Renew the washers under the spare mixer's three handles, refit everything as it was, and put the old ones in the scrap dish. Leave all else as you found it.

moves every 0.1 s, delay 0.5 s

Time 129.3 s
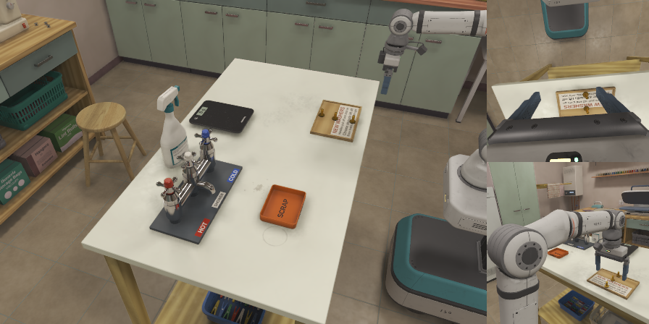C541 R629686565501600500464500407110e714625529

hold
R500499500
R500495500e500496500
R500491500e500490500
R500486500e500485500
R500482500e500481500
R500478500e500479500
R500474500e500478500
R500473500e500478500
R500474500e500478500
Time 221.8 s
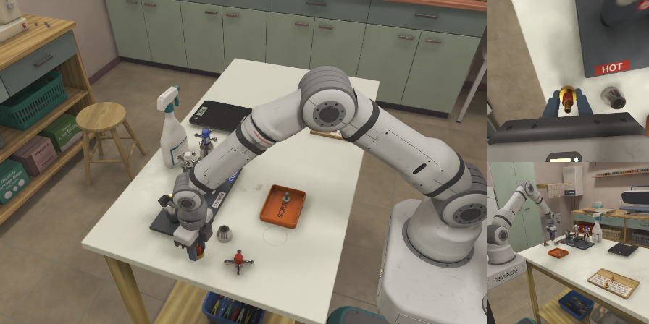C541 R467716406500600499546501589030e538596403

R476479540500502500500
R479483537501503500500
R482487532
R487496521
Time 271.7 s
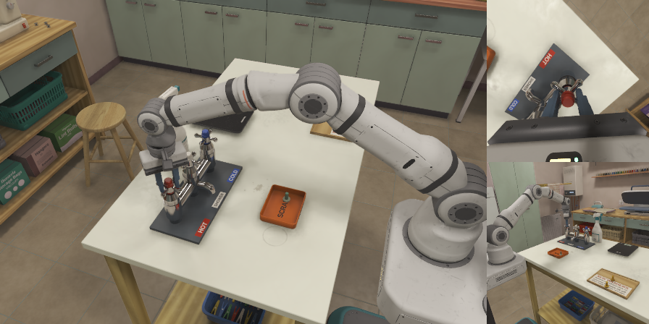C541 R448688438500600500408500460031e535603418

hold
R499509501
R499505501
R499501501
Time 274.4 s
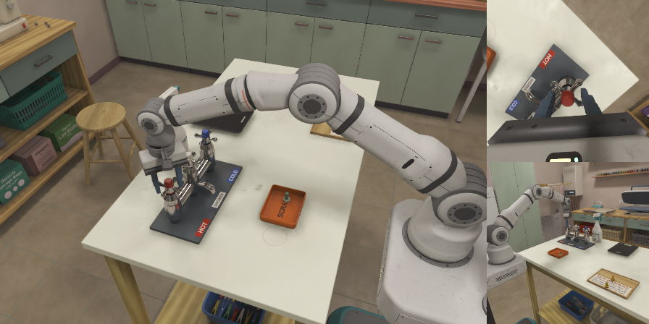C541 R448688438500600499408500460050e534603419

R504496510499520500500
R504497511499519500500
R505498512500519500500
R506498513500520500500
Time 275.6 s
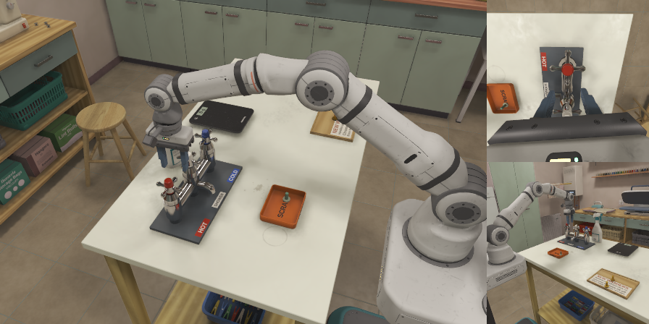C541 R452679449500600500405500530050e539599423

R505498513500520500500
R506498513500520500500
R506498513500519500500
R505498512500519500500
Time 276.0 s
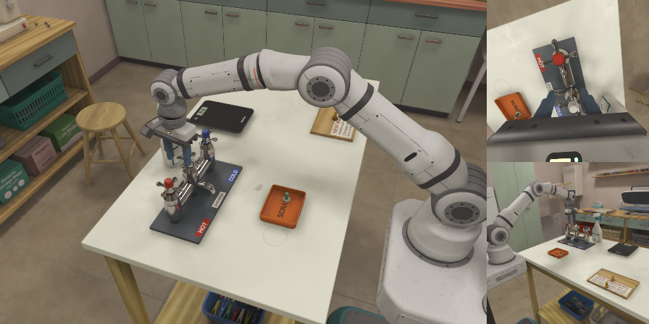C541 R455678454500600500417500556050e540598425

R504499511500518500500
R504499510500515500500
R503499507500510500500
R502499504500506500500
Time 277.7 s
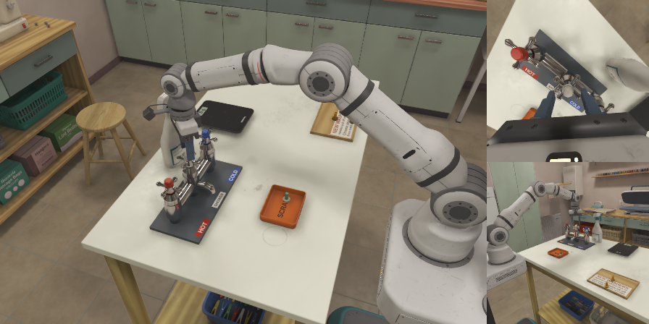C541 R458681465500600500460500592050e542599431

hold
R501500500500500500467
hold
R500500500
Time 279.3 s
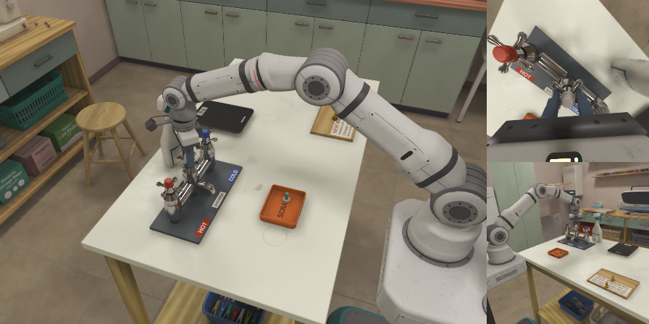C541 R459689465500600500460500592031e540601431

R541516499500511500500
R545525506500510500500
R545527512500510500500
R544528518499512500500
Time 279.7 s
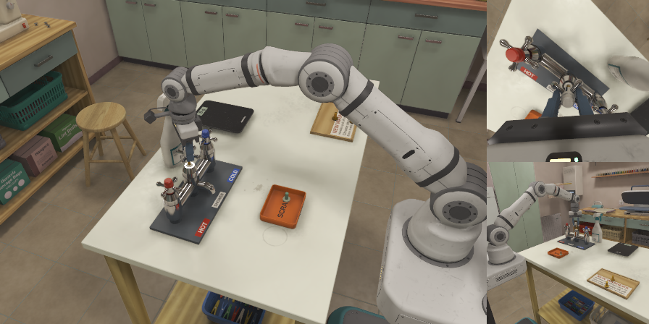C541 R460683465500600500464500593031e542598431

R542528522500515499500
R540528526500516499500
R539527527500515500500
R538527529500514500500
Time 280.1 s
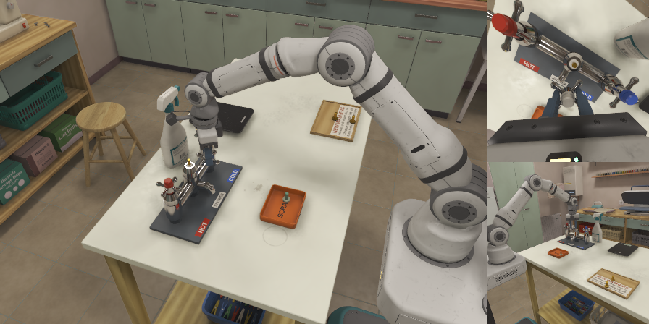C541 R475688465500600500478500598031e551588430

R537527530500513500500
R533530528500513500500
R527531523500512500500
R517528515501509499500
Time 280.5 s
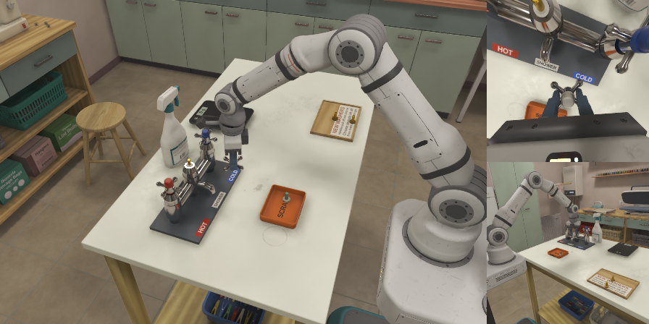C541 R493700473500600500498500600031e557586436

R509522507501506499500
R503516502
R501511500
R500505501
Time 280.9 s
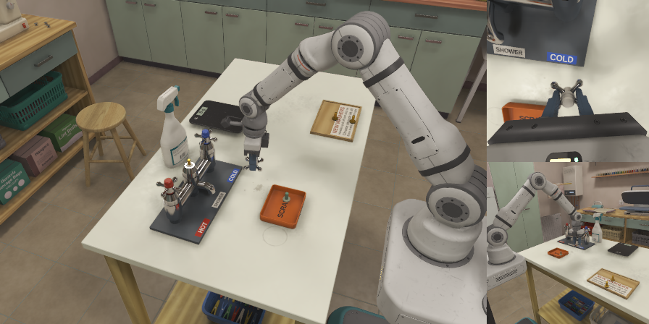C541 R508712485500600499517501598031e560588445

hold
R500500500
hold
hold
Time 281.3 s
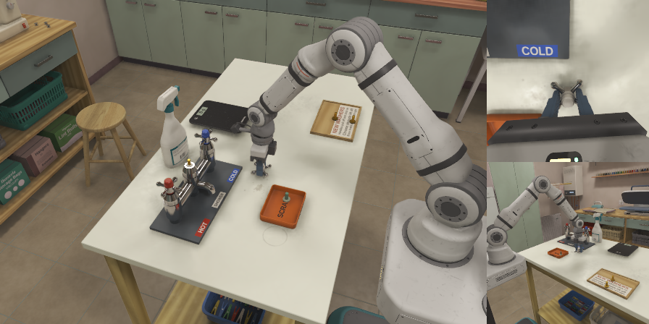C541 R513722489501600500527500596031e559593450

R500500500500500500519
hold
hold
hold
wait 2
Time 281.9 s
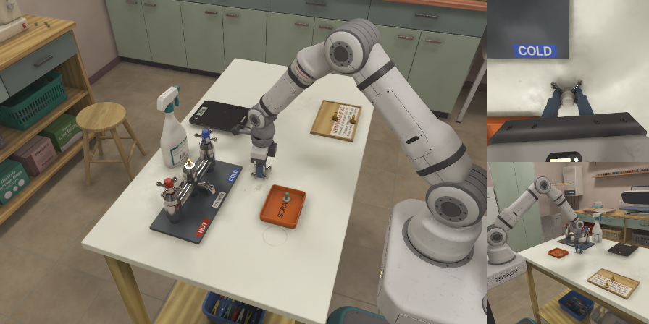C541 R513723489500600500527500596031e558594450

R500495499
R500487500
R499474499500499501500
R498462497500497501500
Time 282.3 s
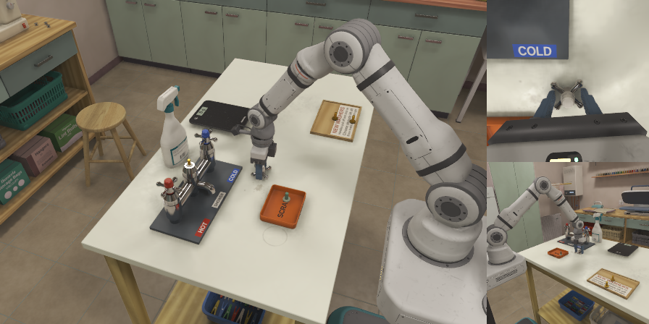C541 R513723489500600500527500596050e558594450

R495456489500495500510
R489457479500494499500
R480464471500493499500
R471474467499494500500
R463481468499495500500
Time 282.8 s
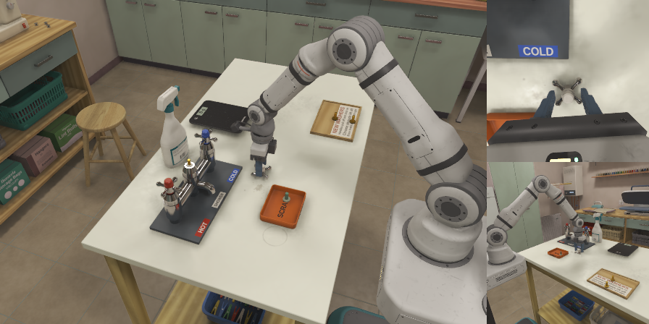C541 R512718489500600500526500596050e560591448

R456484474500495500500
R452484480500494500500
R451483485500493500500
R450483488500493500500
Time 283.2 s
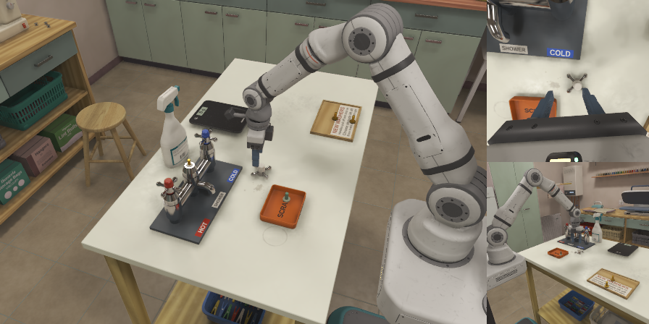C541 R508701482500600500518500598060e564582439

R449484490500493501500
R451485491499493501500
R456486493499494501500
R465489495500496500500
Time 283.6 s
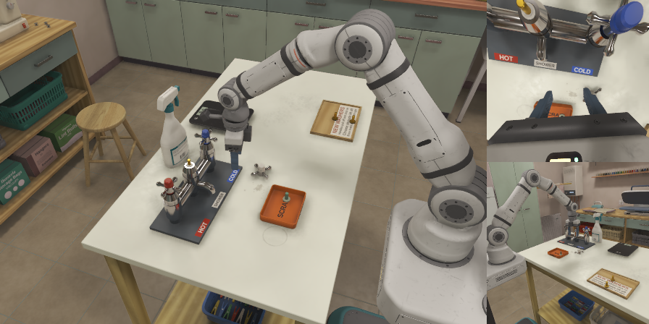C541 R491693471500600500510500599060e558583433

R476492497
R486495498500498500500
R495498500500499501500
R500500500
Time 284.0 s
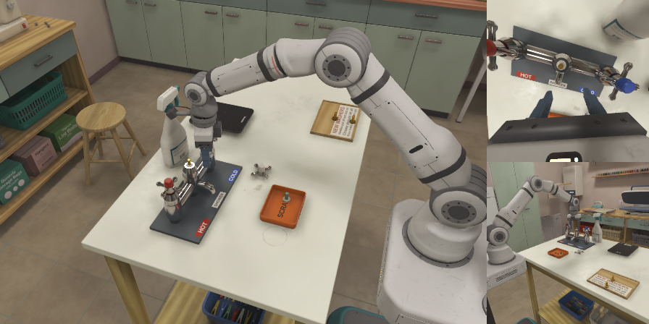C541 R470686466500600500500500600060e548592431

hold
hold
R500500500
hold
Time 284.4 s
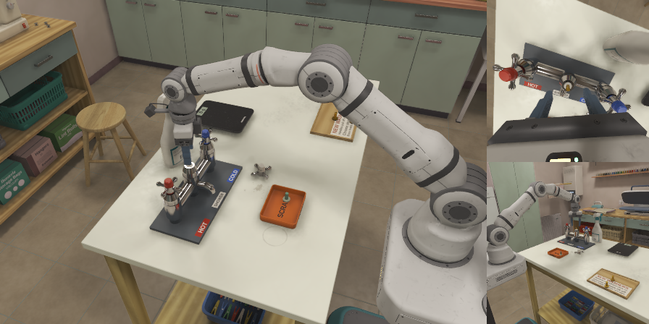C541 R459683465501600500496500600060e541600431

hold
R500507500
R500515500
R500523500
R500525501
R501525500
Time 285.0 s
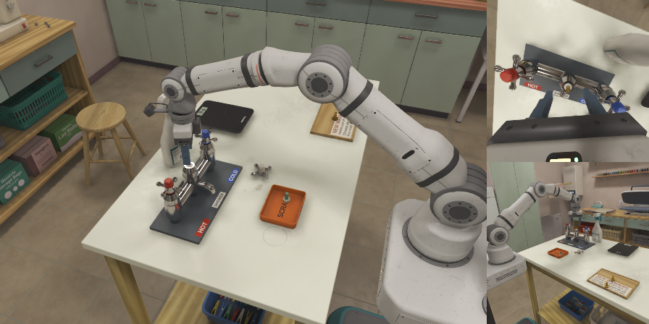C541 R458683465500600500496500600060e541599431

R501522500
R500516500
R500511500
R500506500
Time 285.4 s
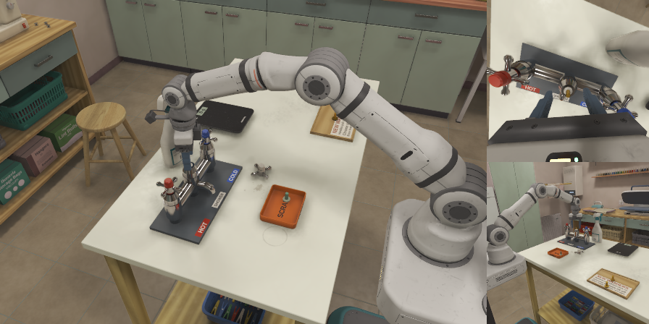C541 R458690465500600500496500600060e540601431

hold
hold
R501499500500500500479
hold
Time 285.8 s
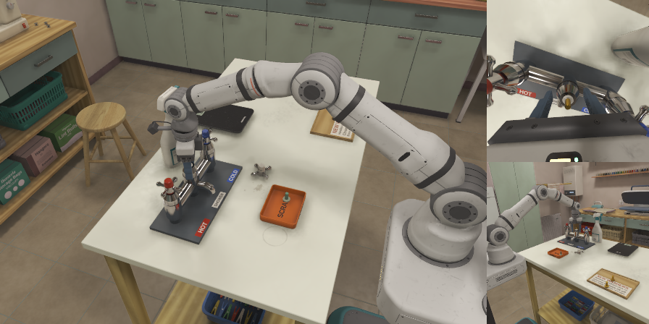C541 R458698465500600500496500600060e538604432

R500500500
hold
hold
hold
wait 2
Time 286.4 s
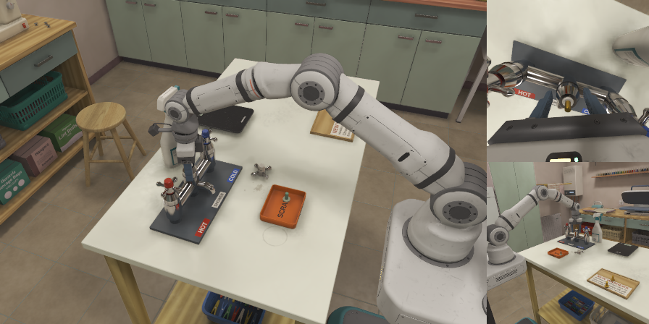C541 R459699465500600500496500600057e538605432

R500491500
R500481500
R500473500
R501470500
R501468500
R502468498500499500500
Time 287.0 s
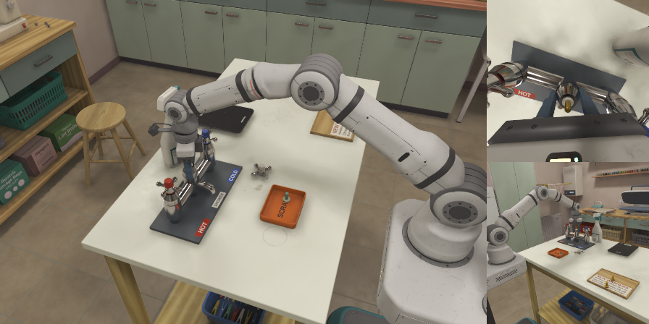C541 R458699465500600500496500600044e538605432

R507473492500498500500
R514482485500497500500
R522500477500496499500
R527517471500496499500
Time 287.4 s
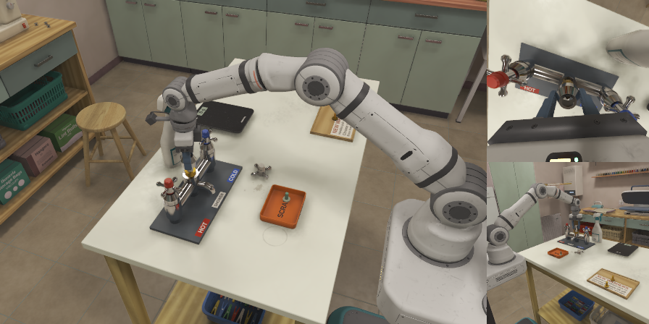C541 R458688465500600500496500600044e540602432

R528530469500496500500
R528535469500497500500
R529538470500497500500
R529539470500497500500
